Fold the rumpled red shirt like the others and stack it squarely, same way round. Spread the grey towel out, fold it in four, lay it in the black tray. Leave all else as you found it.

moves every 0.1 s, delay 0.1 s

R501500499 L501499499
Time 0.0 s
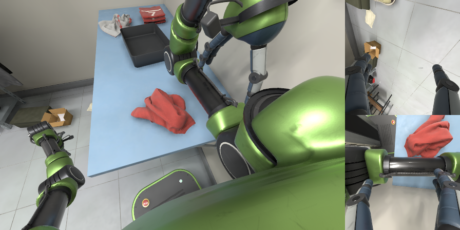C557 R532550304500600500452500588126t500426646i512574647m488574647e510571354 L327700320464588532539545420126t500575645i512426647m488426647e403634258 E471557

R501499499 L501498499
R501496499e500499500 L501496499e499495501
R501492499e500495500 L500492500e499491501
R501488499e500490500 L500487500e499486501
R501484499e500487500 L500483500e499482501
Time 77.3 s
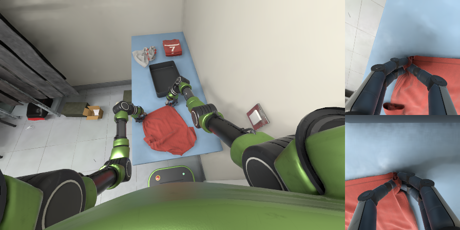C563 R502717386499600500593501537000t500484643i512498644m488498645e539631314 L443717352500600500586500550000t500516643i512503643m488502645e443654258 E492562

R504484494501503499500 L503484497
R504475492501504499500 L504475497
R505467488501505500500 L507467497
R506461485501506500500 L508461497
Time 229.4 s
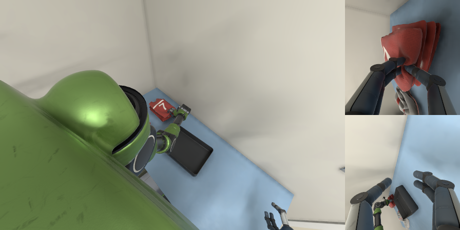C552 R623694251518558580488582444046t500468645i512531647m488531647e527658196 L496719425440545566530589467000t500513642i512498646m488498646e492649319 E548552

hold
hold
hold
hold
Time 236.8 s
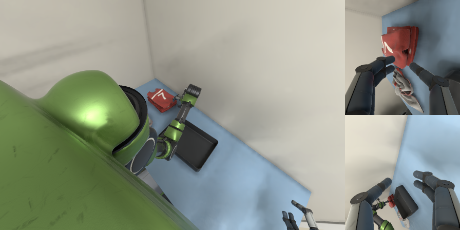C552 R623662251518558580488582444046t500468645i512531647m488531647e526658196 L510672409447562559542579455021t500515647i512477649m488477649e493652313 E548552

Lt500454484i500512505m500512505
Li500508502
Lt500481488i500507500m500510499
Lt500484489i500507499m500511499
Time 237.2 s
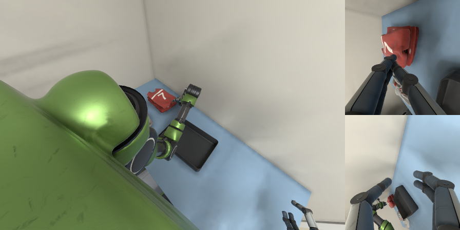C552 R623662251518558580488582444046t500468645i512531647m488531647e526658196 L510672409447562559542579455000t500480644i512478657m488478657e493652313 E548552

Lt500485489i500507500m500510499
L499499500t500486489i500507500m500510499
L498497501502499498500t500485489m500509499
L496494503505498497500t500485488i500511499m500509499
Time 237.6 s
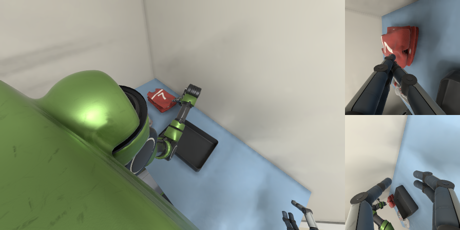C552 R623662251518558580488582444046t500468645i512531647m488531647e526658196 L510672409447562559542579455000t500480644i512476658m488477658e493652313 E548552

L493491506508497495500t500484487i500513498
L491488508511496493500t500483486
L489486511513494491500
L488486513515494490500t500482485i500508499m500508499
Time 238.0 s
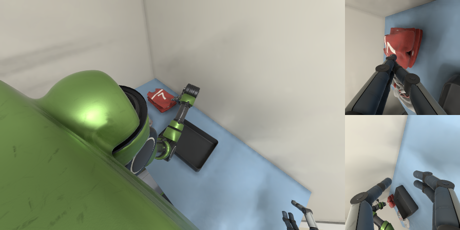C552 R623662251518558580488582444046t500468645i512531647m488531647e526658196 L508669412449559562548580463000t500481644i512479658m488477658e491653311 E548552

L487486515516493489500i500510499
L486487516517494488500
L486488517517493488500t500481484i500509499m500507499
L485489517517493489500t500483485i500510499
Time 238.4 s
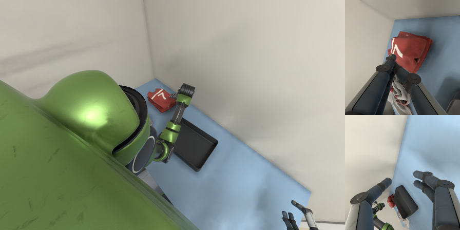C552 R623662251518558580488582444046t500468645i512531647m488531647e526658196 L504665417451554568560578481000t500481643i512478658m488478658e488654309 E548552

L486491517517493489500
L485493517517494489500t500483485
L485494518517494489500t500483484i500509499m500505499
L485495519517494489500
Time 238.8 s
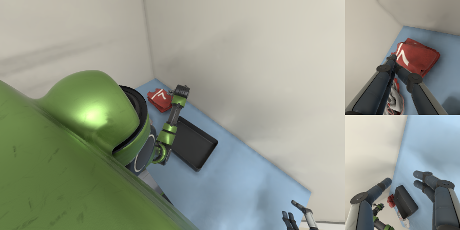C552 R623662251518558580488582444046t500468645i512531647m488531647e526658196 L499662423452547574570572500000t500482643i512479658m488479658e485655307 E548552

L485497519517494489500t500483484i500508499
L484499520517493488500
L483500522517493488500i500507499
L481501525517493488500t500482484m500503500
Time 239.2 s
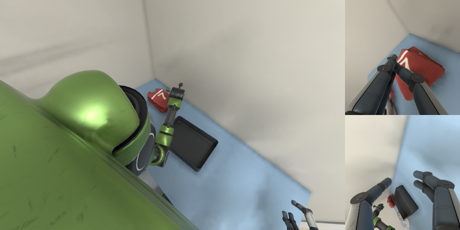C552 R623662251518558580488582444046t500468645i512531647m488531647e526658196 L494661430451539578578560518000t500483642i512480658m488480657e483656305 E548552

L480502527517494489500i500506499
L479504529517494489500
L479505530517494489500
L479507529517494489500
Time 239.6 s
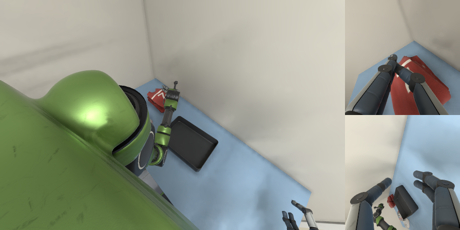C552 R623662251518558580488582444046t500468645i512531647m488531647e526658196 L488662439450531581582545534000t500483642i512480657m488479658e481656307 E548552

L481508527517494489500t500483484
L483510523517493489500
L486511519517493489500
L490513514515494490500t500483484
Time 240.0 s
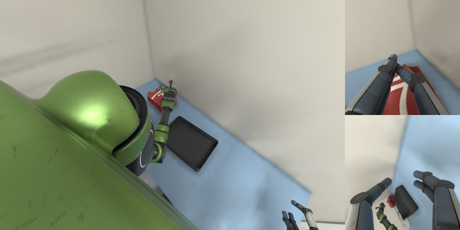C552 R623662251518558580488582444046t500468645i512531647m488531647e526658196 L482665448447522582584527547000t500483641i512480657m488479658e481655310 E548552

L494516508512496492500
L497518503508497494500
L499518500505499497500
L500515499
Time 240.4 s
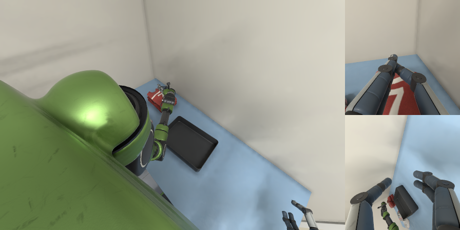C553 R623662251518558580488582444046t500468645i512531647m488531647e526658196 L480669451444517581583514554000t500484641i512480657m488480658e481654311 E548552

hold
L500504498
Lt500483484
hold
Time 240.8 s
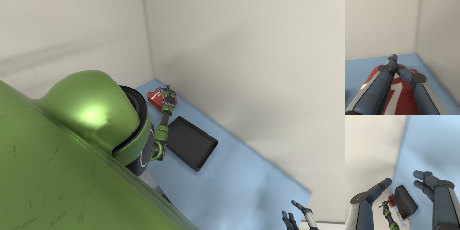C552 R623662251518558580488582444046t500468645i512531647m488531647e526658196 L480674451444516582583512554000t500484641i512480657m488480658e481654311 E548552

hold
hold
L500501499t500483485
L500504499
L500506499
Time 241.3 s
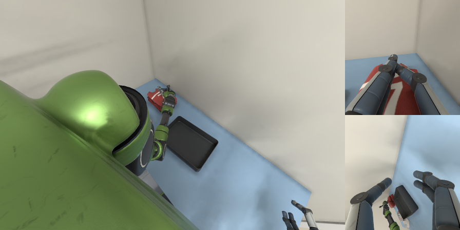C552 R623662251518558580488582444046t500468645i512531647m488531647e526658196 L480674451444516582583512554000t500484640i512481657m488480658e481654311 E548552

L499506499t500484486
L499505499i500505499
L499504499
L500504499
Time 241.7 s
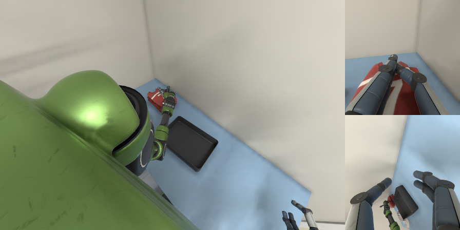C552 R623662251518558580488582444046t500468645i512531647m488531647e526658196 L480676451444516582583512554000t500484640i512481657m488480658e481654312 E548552

L500505499t500484487
L500505499
L500505499
L499504499
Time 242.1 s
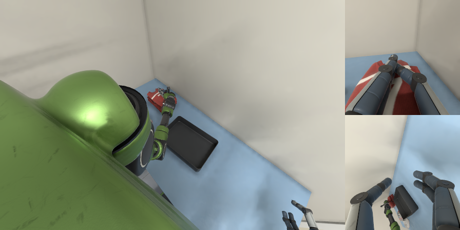C552 R623662251518558580488582444046t500468645i512531647m488531647e526658196 L480678451444516582583512554000t500484641i512481657m488480658e481654312 E548552

L499505499t500483487i500506499m500504500
L499505499t500481488
L500505499i500507499m500505499
L500504498t500481488i500508499
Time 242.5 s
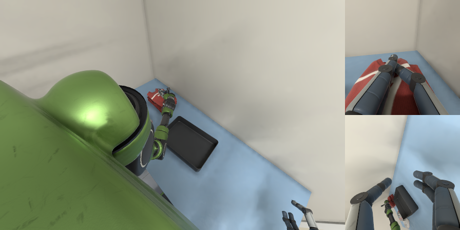C552 R623662251518558580488582444046t500468645i512531647m488531647e526658196 L480680451444516582583512554000t500482642i512480657m488480657e481654312 E548552

L500505498t500481488m500504500
L500505498i500510498m500508499
L500505499t500483488
L500504499t500483489i500512498m500511499
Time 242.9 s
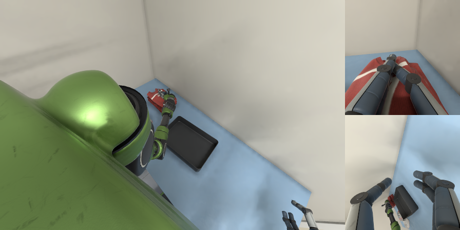C552 R623662251518558580488582444046t500468645i512531647m488531647e526658196 L480682451444516582583512554000t500480643i512478658m488478658e481654313 E548552

L500505499m500512498
L499505499t500480486
L499505499t500480485i500513498m500515498
L499504499t500480486m500519496
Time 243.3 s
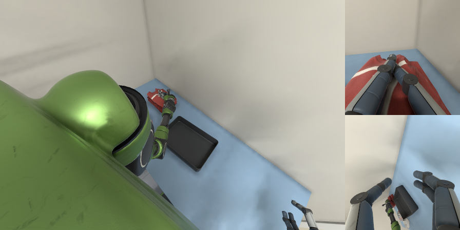C552 R623662251518558580488582444046t500468645i512531647m488531647e526658196 L480684451444516582583512554000t500479643i512478658m488478658e481653313 E548552

L499505499t500481487m500520496
L500505499t500482487m500520496
L500505499t500484489m500519496
L500504499m500521495
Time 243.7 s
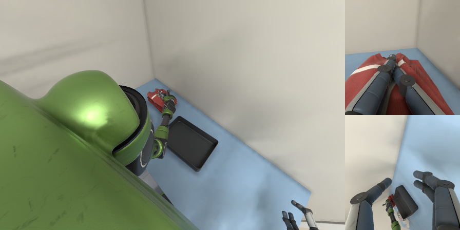C552 R623662251518558580488582444046t500468645i512531647m488531647e526658196 L480686451444516582583513554000t500479644i512478658m488480657e481653314 E548552

L499504499m500523494
Lm500524494
Lt500483488m500525493
Lm500526492
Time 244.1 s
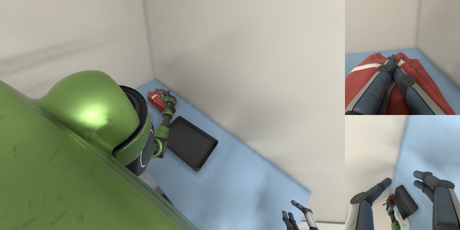C552 R623662251518558580488582444046t500468645i512531647m488531647e526658197 L480686452444516582583513554000t500479644i512478658m488481657e481653315 E548552

Lt500480486m500527492
Lt500477482m500527492
Lt500476482m500528492
L498501498t500474479m500529491
Lt500472477m500530491
Lt500471475m500531490
Lt500470473m500532490
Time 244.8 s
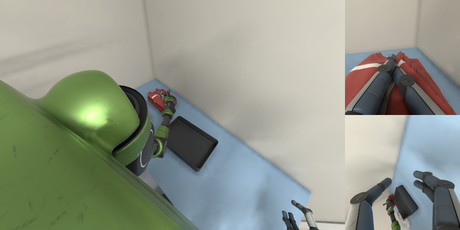C552 R623662251518558580488582444046t500468645i512531647m488531647e526658197 L480687452444516582583513554000t500478643i512477658m488482657e481653315 E548552

Lt500468471m500534489
Lt500467469m500534489
Lt500466468m500535489
Lt500466467m500536488
Lm500538487
Lt500466466m500539487
Lm500540486
Lt500466465m500541485
Lt500465465m500543484
Lt500465464m500543483
Lt500465463m500544483
hold
Lm500544482
Lm500544482
Lt500465463
Lm500544482
Lm500544481
Lm500545481
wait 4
Lm500544481
hold
hold
L499501498
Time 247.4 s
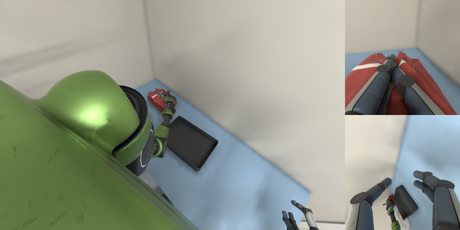C552 R623662251518558580488582444046t500468645i512531647m488531647e526658197 L480687452444516582583513554000t500476642i512476658m488486656e481653315 E548552

L499502498
L499504498
Lm500544480
L499505498
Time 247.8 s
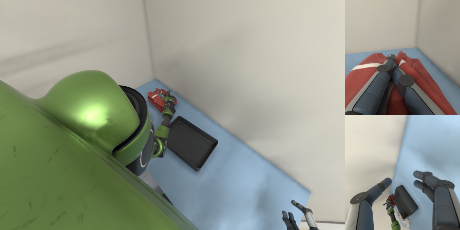C552 R623662251518558580488582444046t500468645i512531647m488531647e526658197 L480687452444515582583513554000t500476642i512476658m488486656e482653315 E548552

hold
Lm500543481
L499505498
hold
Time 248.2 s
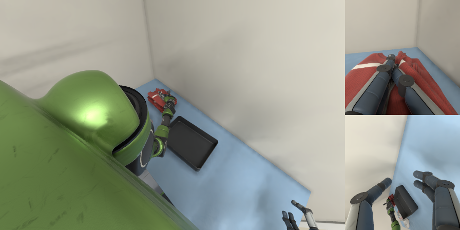C552 R623662251518557580488582444046t500468645i512531647m488531647e526658197 L480687453444515582583513554000t500476642i512476658m488487656e482653317 E548552

hold
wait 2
L498503498
hold
hold
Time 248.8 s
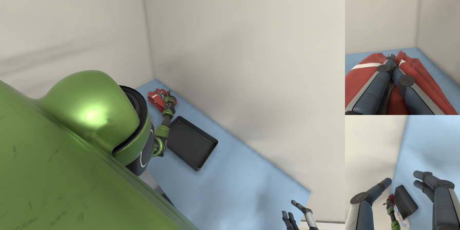C552 R623662252518557580488582444046t500468645i512531647m488531647e526658198 L480687453444515582583514554000t500476642i512475658m488487656e482652317 E548552

L498503497m500542482
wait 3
L498502497
L498498497
L498493497
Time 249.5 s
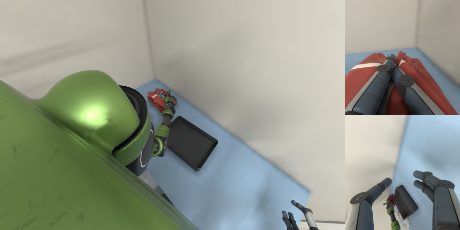C552 R623662252518557580488582444046t500468645i512531647m488531647e526658198 L480687453444515582583513554000t500476642i512475658m488487656e482653317 E548552

L498485497
L497476498t500467467
L497465497t500481485
L495458495501500499500t500485489
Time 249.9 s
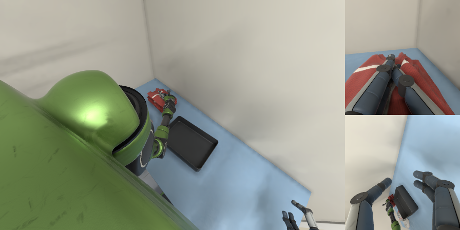C553 R623662251518558580488582444046t500468645i512531647m488531647e526658196 L480683451444516581583513555000t500475642i512475658m488493655e481654312 E548552

L489461487t500486490m500516495
L482468480501500499500t500486490m500502500
L478478476m500499501
L479485476500500499500i500514497m500499500
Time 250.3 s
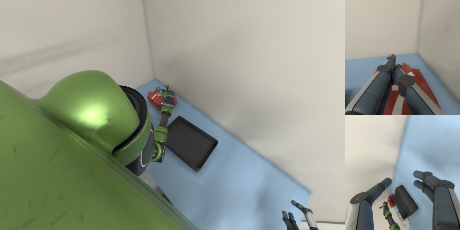C552 R623662251518558580488582444046t500468645i512531647m488531647e526658196 L476672447444516581583512555000t500477643i512477658m488492655e479656306 E548552

L482491480i500514497m500499499
L486495484i500513496m500501498
L491497490t500487490m500502498
L495498495501500500500t500487490i500512496m500503497
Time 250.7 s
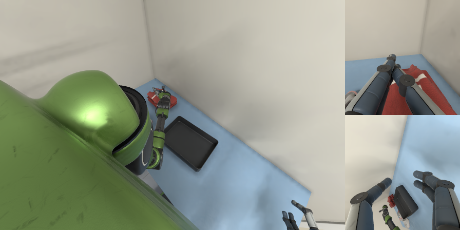C552 R623662251518558580488582444046t500468645i512531647m488531647e526658196 L471669441444517581583511554000t500476642i512478657m488489655e477658300 E548552

Li500512496m500501497
Lt500489492i500510498m500499498
Lm500499498
Lt500491493i500510499m500499498
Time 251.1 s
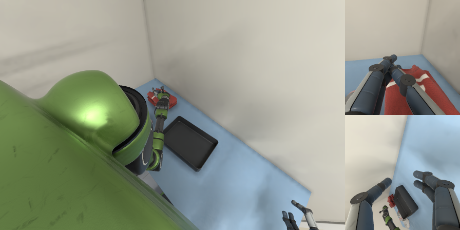C552 R623662251518558580488582444046t500468645i512531647m488531647e526658196 L470668441445516582583511554000t500474640i512479656m488491652e477658300 E548552

L500502499t500492494i500511499
L499507500500501500500i500511499m500498499
L499514502500502500500t500492495i500510499
L498522505500504501500i500510498
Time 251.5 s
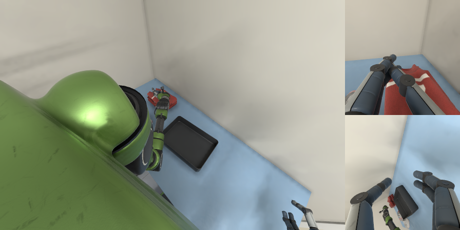C552 R623662251518558580488582444046t500468645i512531647m488531647e526658196 L470670441445516582583511554000t500474640i512478657m488492649e477658300 E548552

L498524506500504501500i500512497m500497500
L498522505500504501500t500494496
L498515503t500494496i500509498
Li500508498
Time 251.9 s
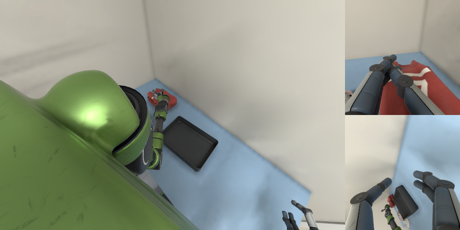C552 R623662251518558580488582444046t500468645i512531647m488531647e526658196 L470677443448516584586512550000t500473640i512479656m488491649e477657302 E548552

Li500508497
Li500508498
L500500499
hold
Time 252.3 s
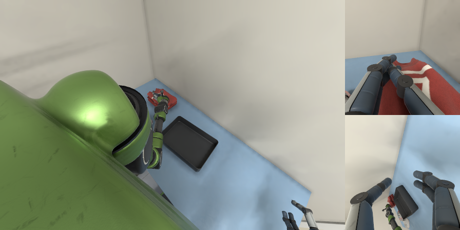C552 R623662251518558580488582444046t500468645i512531647m488531647e526658196 L469679443449516584586512550000t500473640i512478655m488491649e476657302 E548552

Li500508500
hold
L499502499m500497500
L499504499
L499506499
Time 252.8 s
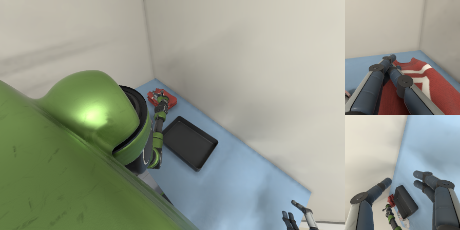C552 R623662251518558580488582444046t500468645i512531647m488531647e526658196 L469679443449516584586512550000t500473640i512477656m488491648e477657302 E548552

L500505499t500494495m500498502
L500505499t500492494i500510499m500498503
L500505498i500511499m500499503
L500505498t500490493m500499503
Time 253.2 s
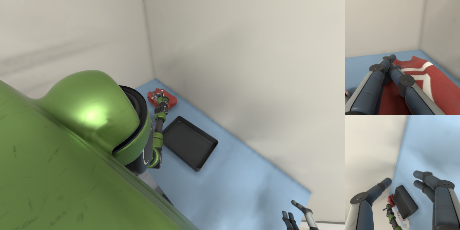C552 R623662251518558580488582444046t500468645i512531647m488531647e526658196 L469681443449516584586512550000t500473640i512477656m488491650e477657302 E548552

L500505499i500514498
L500505499i500511499m500500502
L500504499i500513498
L500505499t500489492i500513498m500500502
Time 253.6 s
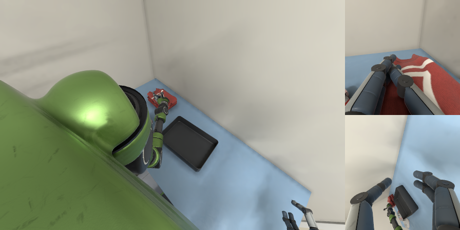C552 R623662251518558580488582444046t500468645i512531647m488531647e526658196 L470684443449516584586512550000t500474641i512478657m488491653e477657303 E548552

L499505499i500512499
L499505499m500501501
L499505499
L500505499t500488491i500511499m500502501
